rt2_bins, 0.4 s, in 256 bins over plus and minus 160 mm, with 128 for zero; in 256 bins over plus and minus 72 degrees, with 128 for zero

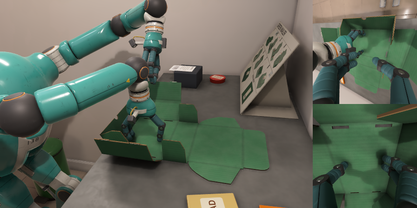R 576 -22 870, -1 10 -99, -100 0 1, 80, tips 0 -49 146, 12 49 146, -12 48 147. L 580 73 1030, 0 -43 -90, 2 90 -43, 35, tips 0 26 145, 12 -25 147, -12 -26 146. Base. Camera 829 -660 1321, -28 85 -44, 96 28 -7

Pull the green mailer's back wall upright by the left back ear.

0 128 128 128 128 128 128 91 128 128 128 128 127 129 128 128 128 187 148 106 155 119 130 184 128 128 128 128 128 128 128 128 128 128 128 128
